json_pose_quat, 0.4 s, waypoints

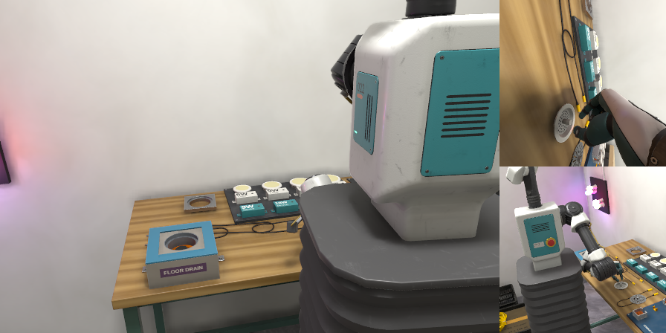R 13 -398 873, -57 -26 -78, 41 -91 0, 7, tips 15 31 125, 16 63 126, 6 44 74, -10 40 66, -22 39 60. Base. Camera 260 518 1384, -4 -94 -34, -100 5 -4
{"arm": {"position": [0.013, -0.398, 0.873], "rotation": [0.071, 0.921, 0.199, -0.326], "gripper": 0.007, "thumb": [0.015, 0.031, 0.125], "index": [0.016, 0.063, 0.126], "middle": [0.006, 0.044, 0.074], "ring": [-0.010, 0.040, 0.066], "little": [-0.022, 0.039, 0.060]}, "base": [0.000, 0.000, 0.000]}

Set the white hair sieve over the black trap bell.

{"arm": {"position": [0.007, -0.400, 0.871], "rotation": [0.072, 0.921, 0.197, -0.328], "middle": [0.006, 0.044, 0.075], "little": [-0.021, 0.039, 0.059]}}
